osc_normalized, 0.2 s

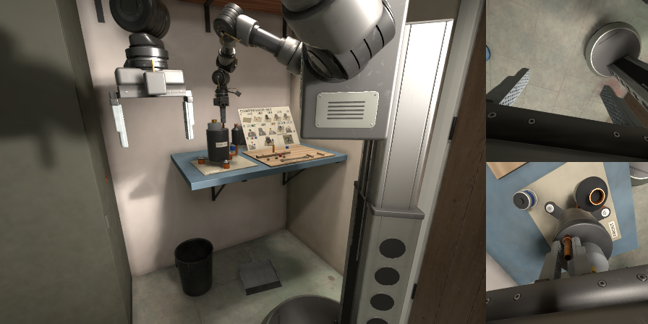R 513 -457 232, 0 0 -100, -47 88 0, 17. L 402 299 283, 0 0 -100, -73 -69 0, 110. Base. Camera 145 687 356, 22 -93 -28, -97 -22 -3

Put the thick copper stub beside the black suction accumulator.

[-0.013, -0.011, 0.135, 0.000, 0.000, 0.000, 0.69, 0.000, 0.000, 0.000, 0.000, 0.000, 0.000, -1.00, 0.000, 0.000, 0.000]
